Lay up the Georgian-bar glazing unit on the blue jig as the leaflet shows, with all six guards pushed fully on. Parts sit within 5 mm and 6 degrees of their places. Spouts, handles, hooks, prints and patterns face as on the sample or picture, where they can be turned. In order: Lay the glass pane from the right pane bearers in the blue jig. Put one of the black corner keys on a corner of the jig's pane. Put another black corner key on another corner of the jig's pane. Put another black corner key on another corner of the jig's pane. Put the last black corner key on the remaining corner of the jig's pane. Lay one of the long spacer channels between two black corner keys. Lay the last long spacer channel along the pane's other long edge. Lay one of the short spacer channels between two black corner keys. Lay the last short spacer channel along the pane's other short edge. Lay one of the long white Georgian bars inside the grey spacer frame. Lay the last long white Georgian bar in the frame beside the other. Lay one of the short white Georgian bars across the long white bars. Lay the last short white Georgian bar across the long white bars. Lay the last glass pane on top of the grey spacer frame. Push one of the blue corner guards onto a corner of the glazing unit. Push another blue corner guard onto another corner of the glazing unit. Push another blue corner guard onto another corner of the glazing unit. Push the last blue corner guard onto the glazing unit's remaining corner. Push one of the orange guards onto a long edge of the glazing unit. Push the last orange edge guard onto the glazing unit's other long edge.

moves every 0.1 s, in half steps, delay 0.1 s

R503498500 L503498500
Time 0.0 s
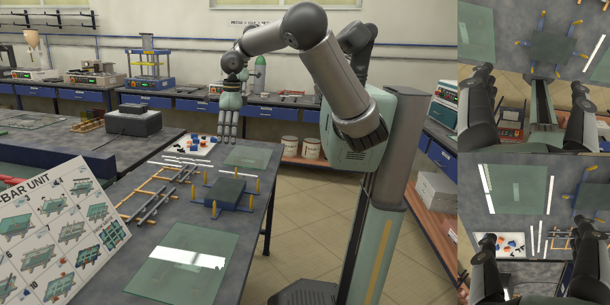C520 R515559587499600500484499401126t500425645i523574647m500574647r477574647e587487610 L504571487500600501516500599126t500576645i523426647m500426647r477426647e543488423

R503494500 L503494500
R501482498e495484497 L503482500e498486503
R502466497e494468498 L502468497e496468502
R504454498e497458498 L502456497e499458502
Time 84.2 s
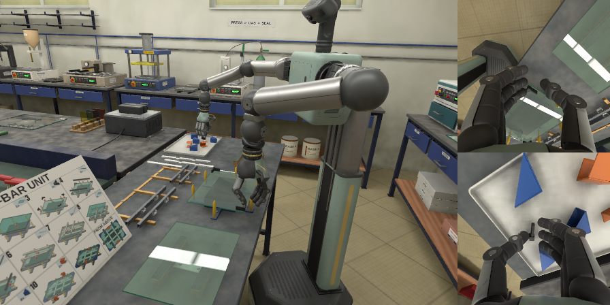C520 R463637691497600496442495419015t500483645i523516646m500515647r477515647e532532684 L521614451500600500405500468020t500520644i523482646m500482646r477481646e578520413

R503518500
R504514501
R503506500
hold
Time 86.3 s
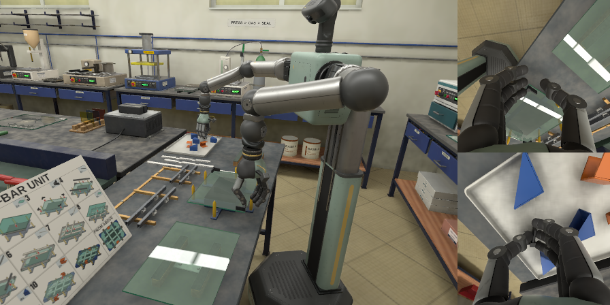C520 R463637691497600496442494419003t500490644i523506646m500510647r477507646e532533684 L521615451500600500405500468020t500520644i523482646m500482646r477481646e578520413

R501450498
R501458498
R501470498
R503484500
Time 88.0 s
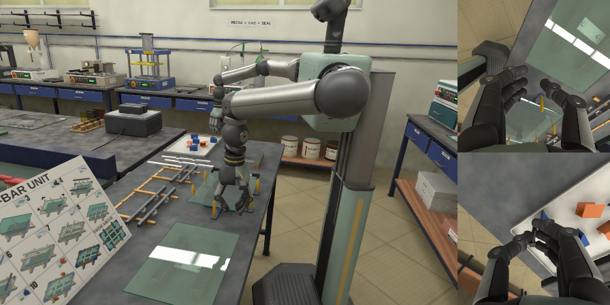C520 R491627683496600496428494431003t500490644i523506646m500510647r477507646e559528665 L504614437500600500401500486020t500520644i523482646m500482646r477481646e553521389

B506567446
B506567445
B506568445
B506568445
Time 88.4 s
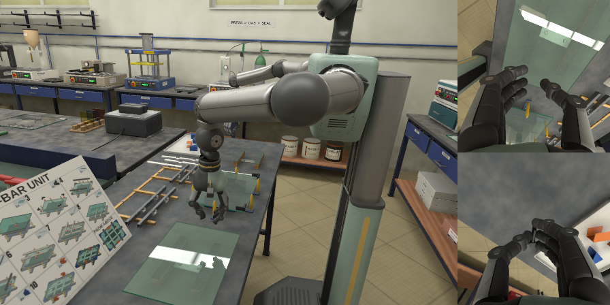C520 R511627673495600497419495442003t500489645i523506646m500510647r477507646e574528648 L488615427500600500400500500020t500520644i523482646m500482646r477481646e533520375

B506565448
B505559452
B504555456
B503547461
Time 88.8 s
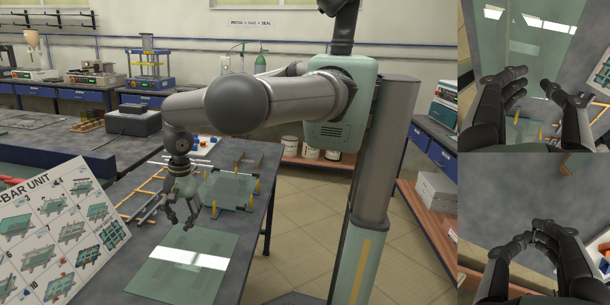C520 R532627657495600498410495457003t500489645i523506646m500510647r477507646e592528619 L467615419500600500402500517020t500520644i523482646m500482646r477481646e499520359

B503540467
B502531474
B501523482
B501513489
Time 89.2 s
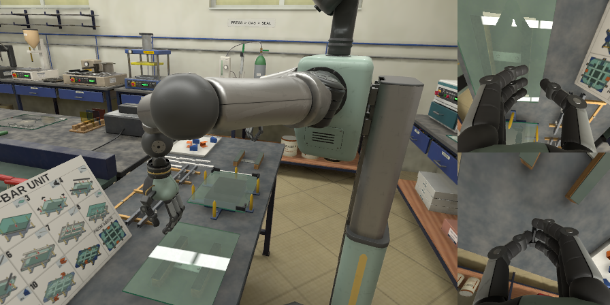C520 R541627649495600498407495465003t500489645i523506646m500510647r477507646e598528605 L457615416500600500403500525020t500520644i523482646m500482646r477481646e484520354

hold
hold
hold
hold
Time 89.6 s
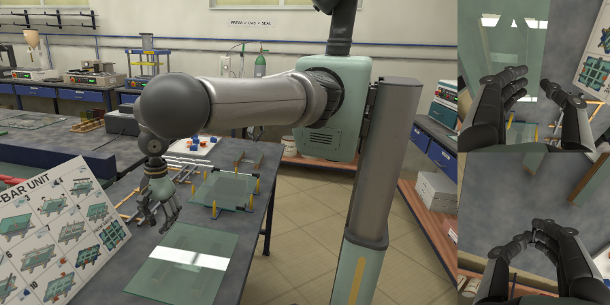C520 R543627649495600498406494465003t500489645i523506646m500510647r477507646e599528605 L457614417500600500403500526020t500520644i523482646m500482646r477481646e483520354

hold
hold
hold
hold
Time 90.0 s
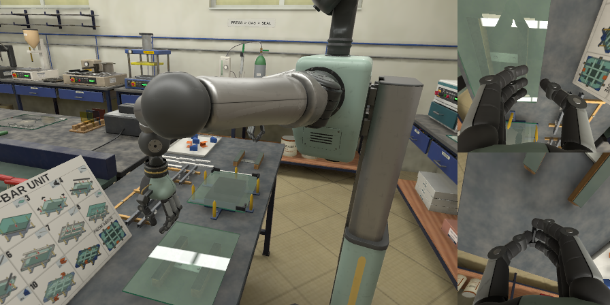C520 R542627649495600498406495465003t500489645i523506646m500510647r477507646e599528605 L457615417500600500403500526020t500520644i523482646m500482646r477481646e483520354

hold
R498496486500498500500
R489492470500494500500
R479488446500490500500
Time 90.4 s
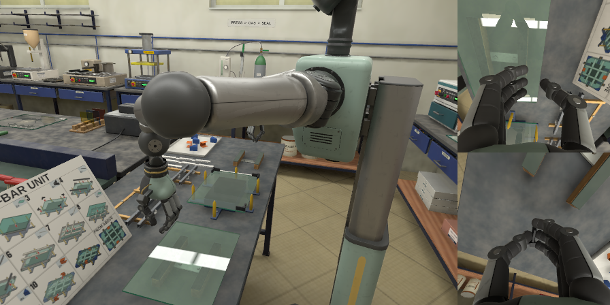C520 R542627647495600498407495464003t500489645i523506646m500510647r477507646e599528605 L457614417500600500403500526020t500520644i523482646m500482646r477481646e483520354

R471486423500486500500
R462486402499482502500
R455486390499480502500
R453488386497480500500e483494503
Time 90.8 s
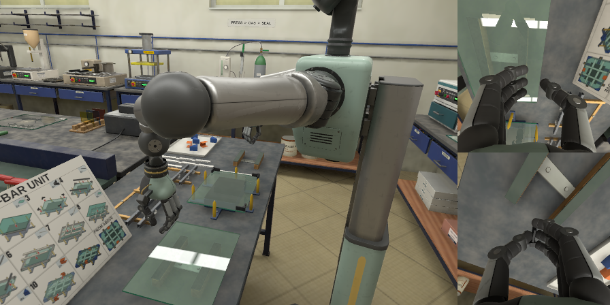C520 R533624626495600497413494452003t500489645i523506646m500510647r477507646e602527605 L457614417500600500403500526020t500520644i523482646m500482646r477481646e483520354

R453488383497478500500e472492498
R453490383499478502500e466494500
R453492383499478502500e454496499 Le498494503
R453492383497478500500
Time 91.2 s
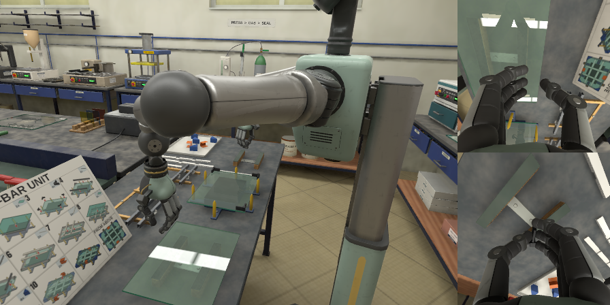C520 R522622601495600496422494438003t500489645i523506646m500510647r477507646e596526604 L457614417500600500403500526020t500520644i523482646m500482646r477481646e483520354

R454492384497478500500t500505498r500499500
R453494386499478502500
R454496384499478502500e420498485 Le499500502
R453496383499478502500e413494481
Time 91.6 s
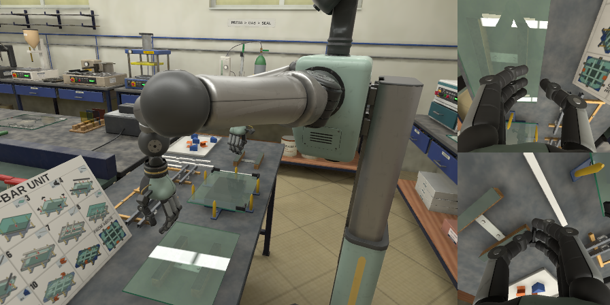C520 R512621576495600495433493426003t500489645i523506646m500510647r477508647e581526603 L457615417500600500403500526020t500520644i523482646m500482646r477481646e483520354

R453496386499478502500
R454498384497478500500
R455500387497478500500
R453500386499480502500
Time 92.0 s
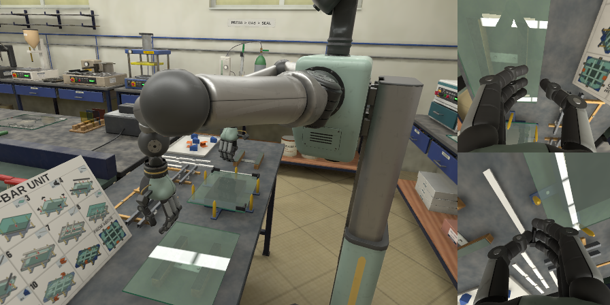C520 R503621554496600493445492417002t500489645i523506646m500510647r477508647e566526598 L457615417500600500403500526020t500520644i523482646m500482646r477481646e483520354

R453500386498480503500e406502446
R455500387498478503500 Le498508503
R455502387499478502500
R456504386499478502500e413510422
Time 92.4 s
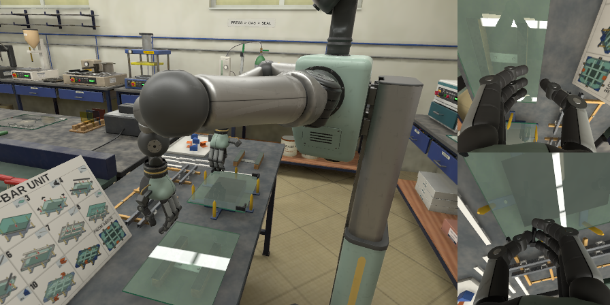C520 R491622525496600492461491408002t500489645i523506646m500510647r477508647e541528582 L457615417500600500403500526020t500520644i523482646m500482646r477481646e483521354

R453504386498478503500e420502416
R455508387498478503500
R456508388498478503500
R457508391498480503500
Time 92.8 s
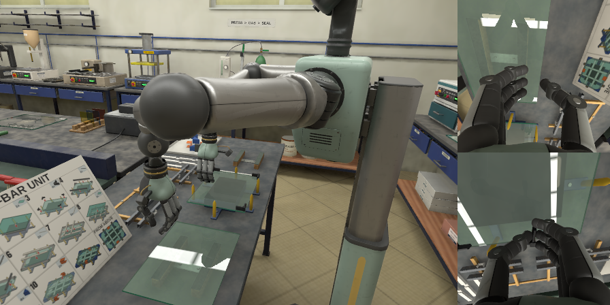C520 R480623500497599490477490403002t500489645i523506646m500510647r477508647e525529563 L456615417500600500403500526020t500520644i523482646m500482646r477481646e483521354

R458510397499480504500
R466512420500484503500
R478512441499488502500
R489510468e486500461
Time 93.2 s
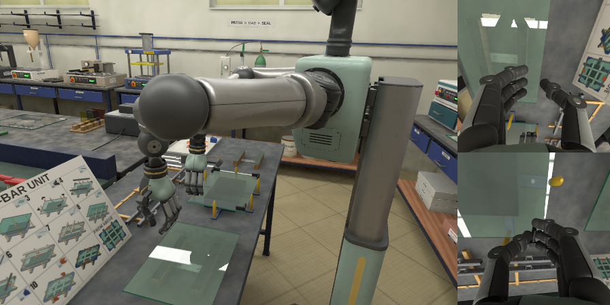C520 R473626483497599490488489401002t500489645i523506646m500510647r477508647e518531548 L456615417500600500403500526020t500520644i523482646m500482646r477481646e483520354

R496506488499498502500e494500481
hold
R504500501
hold
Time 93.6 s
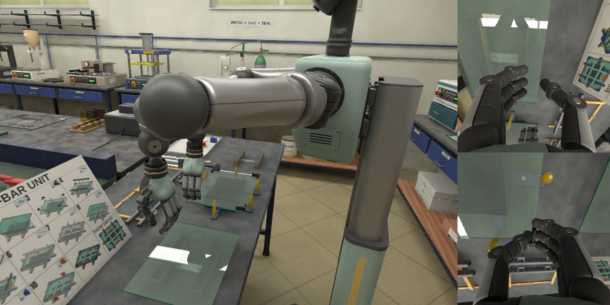C520 R472627479497599489490489401002t500489645i523506646m500510647r477508647e516532543 L457615417500600500403500526020t500520644i523482646m500482646r477481646e483520354

hold
hold
hold
R504498505
hold
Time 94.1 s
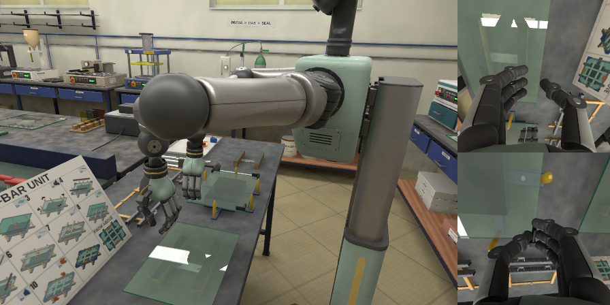C520 R472627479497599489490489401002t500489645i523506646m500510647r477508647e516532543 L457615417500600500403500526020t500520644i523482646m500482646r477481646e483520354

hold
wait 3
R504500501
hold
hold
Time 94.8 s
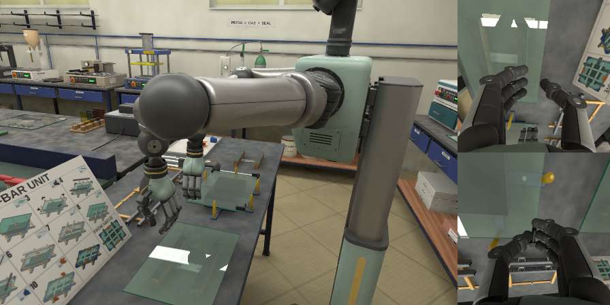C520 R472627480496599489490489401002t500489645i523506646m500510647r477508647e517532544 L457615417500600500403500526020t500520644i523482646m500482646r477481646e483520354

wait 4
R502500501
R502502501503498500500
R503506500
R501508498
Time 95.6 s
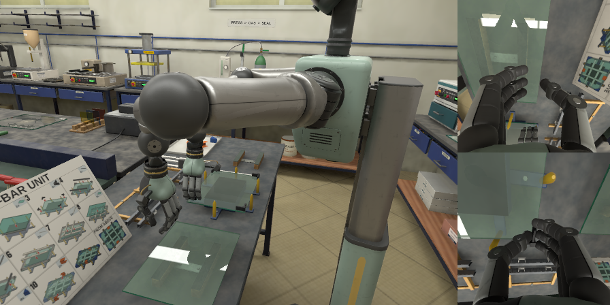C520 R472628480497599490491490401002t500489645i523506646m500510647r477508647e516532542 L457615417500600500403500526020t500520644i523482646m500482646r477481646e483520354

R502508501502500501500
R502506501
hold
hold
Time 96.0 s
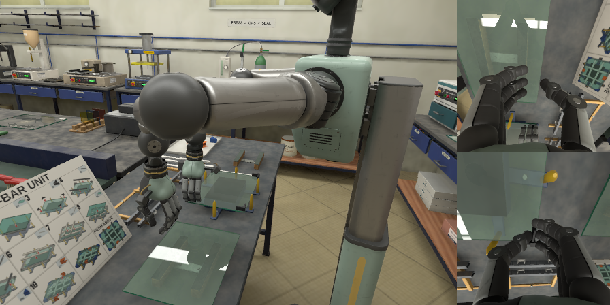C520 R472630480497600491491491401002t500489645i523506646m500510647r477508647e516533541 L457615417500600500403500526020t500520644i523482646m500482646r477481646e483520354

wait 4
Rt500502499m500497499 L498496513
Rt500501500m500499500r500499500 L491496530
Rt500499500i500501500m500501500r500501500 L478496558
Rt500499500 L468498583500500497500
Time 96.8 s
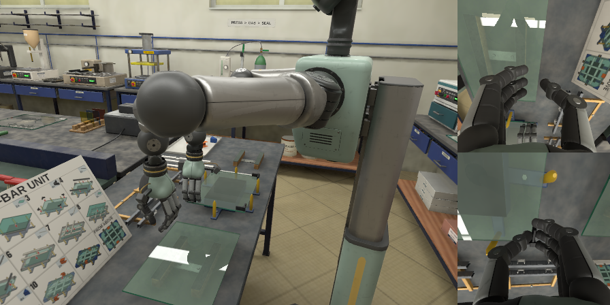C520 R472630479497600491491491401004t500489645i523506646m500511647r477508647e516533541 L455614421500600500403500526020t500520644i523482646m500482646r477481646e478519360

Rt500499500i500502500m500501500r500502500 L462504603
R503498502t500498500i500502500m500501500r500502500 L457512617500500497500
R504494501t500494500i500506500m500505500r500505500 L456516621
R504490501i500507501r500506500 L457522617501500498500e460506633
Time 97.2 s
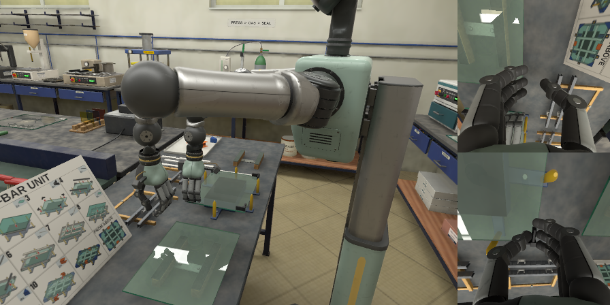C520 R472630480497600491491491401007t500487645i523508646m500512647r477510647e516533542 L445616444503600499404503526020t500520644i523482646m500482646r477481646e466519385

R504482501t500496500i500506501 L458528615501500498500
R507474505m500501500 L458532612500502500500
R515468520500504500500i500502500m500500499 L460538609498502499500
R527466538501508498500i500502500m500500499e512472538 L463542601500500497500
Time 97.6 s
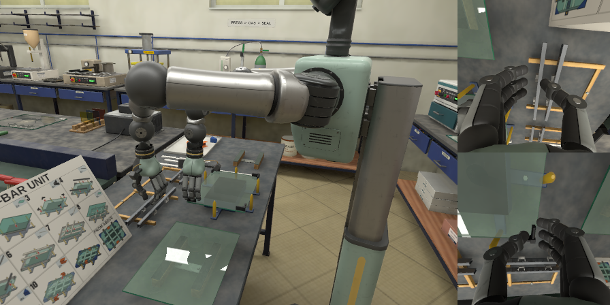C520 R472626481496600491490491401015t500483645i523514647m500516647r477515647e517530545 L435623468504600499404505527020t500520644i523482646m500482646r477481646e461523414

R542468562501510498500t500498499i500504500m500502499r500503499e523468561 L471540582
R554470580501514498500i500503500e533458577 L480532559
R564474594502516497500t500498500m500502500r500502500e543454584 L490522532
R566476598501518496500e554468587 L496510512
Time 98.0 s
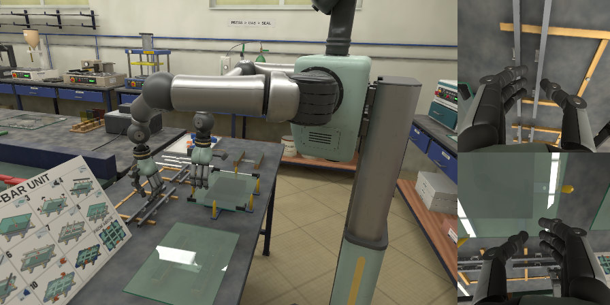C520 R481619495496600492481492402018t500481645i523518646m500517646r477517646e524521560 L428631485506600498404506527020t500520644i523482646m500482646r477481646e463529432

R569480600501518496500 L500504500
R568482602502518497500
R567482603504518498500
R569486603502518497500e583488576
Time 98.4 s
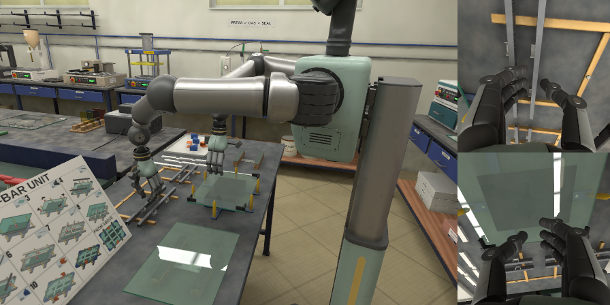C520 R496615518497600494468493406019t500480645i523518646m500518646r477518647e540518580 L427632485505600498404506527020t500520644i523482646m500482646r477481646e464530432

R568490604502518497500e590488571
R568490604504518498500e592480560
R568492602504518498500e593474548
R566494601502518497500e600486546
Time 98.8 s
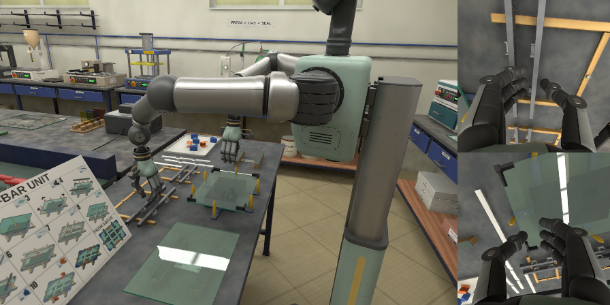C520 R511613541498600496455496411019t500480645i523518646m500518646r477518647e562514595 L427632485505600498404505527020t500520644i523482646m500482646r477481646e464530432

R568496602502518497500e605500542
R568498602504520498500
R568502602504520498500 L503500500
R567504599504518498500
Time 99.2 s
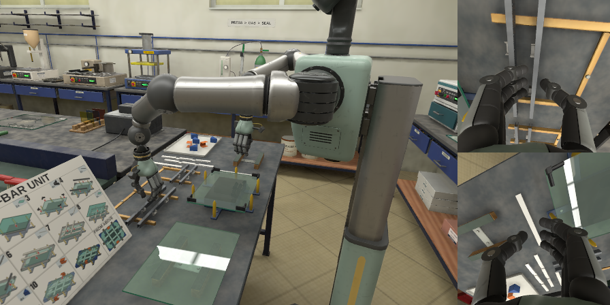C520 R525613564499600498442498418019t500480645i523518646m500518646r477518647e587515603 L427632485505600498404505527020t500520644i523482646m500482646r477481646e464530432

R558504588503514500500
R548506571503512500500
R535504551504510498500
R521502529501506498500
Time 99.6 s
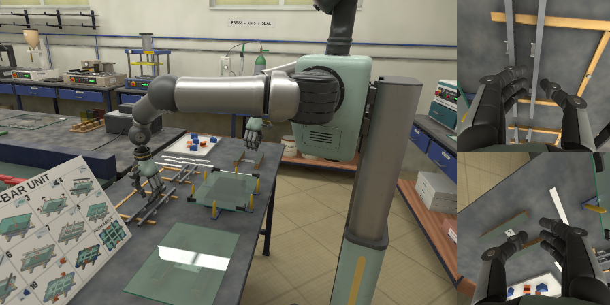C520 R536614581499600499435499424019t500480645i523518646m500518646r477518647e602519604 L428632486505600498404505527020t500520644i523482646m500482646r477481646e464530433

R508500513
hold
R501498496503500500500 L502498497
hold
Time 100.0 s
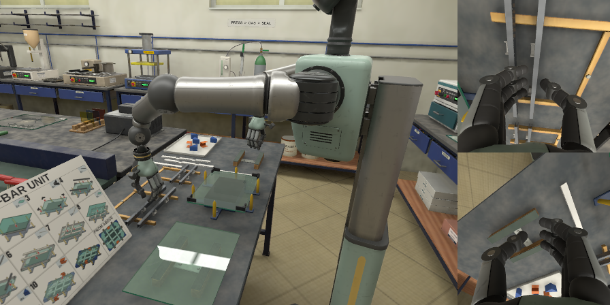C520 R539615586500600499433499426019t500480645i523518646m500518646r477518647e606520604 L427632486505600498404505527020t500520644i523482646m500482646r477481646e464530433

hold
hold
R501498498
R500498497
L501498496
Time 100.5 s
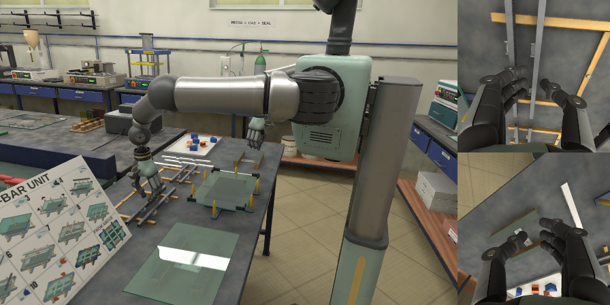C520 R539615586500600500433500426019t500480645i523518646m500518646r477518647e605520604 L428632486505600498404505527020t500520644i523482646m500482646r477481646e464530432

R499496494
hold
hold
R501498498
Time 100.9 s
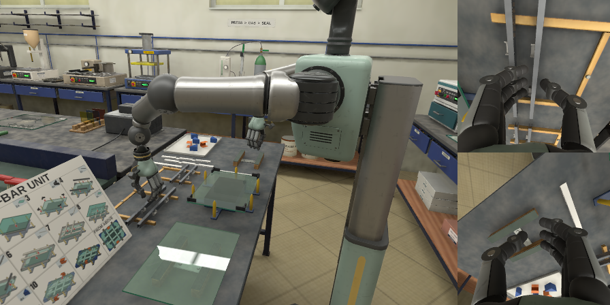C520 R538615585500600500433500426019t500480645i523518646m500518646r477518647e605520604 L427632485505600498404505527020t500520644i523482646m500482646r477481646e464530432

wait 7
L502500497
hold
L502502494
L500504493
L499510494
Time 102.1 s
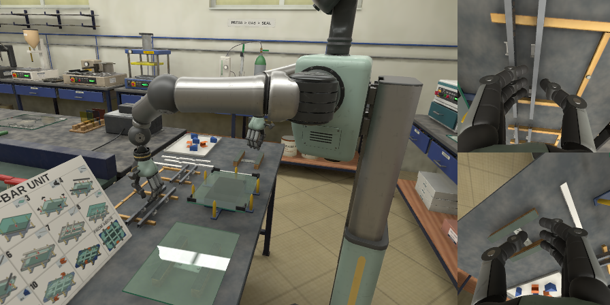C520 R538615585500600500433500426019t500480645i523518646m500518646r477518647e605520604 L427633485505600498404505527020t500520644i523482646m500482646r477481646e464530432

L501514496
L502518497
L502520497
L502516497
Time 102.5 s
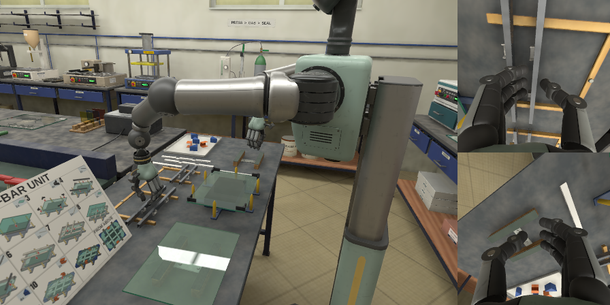C520 R538615585500600500433500426019t500480645i523518646m500518646r477518647e605520604 L427636485505600498404505527020t500520644i523482646m500482646r477481646e464533433

L501510498i500501500m500501500r500501500
Lt500496500i500505500m500504500r500504500
Lr500504500
Li500505500m500504500r500504500
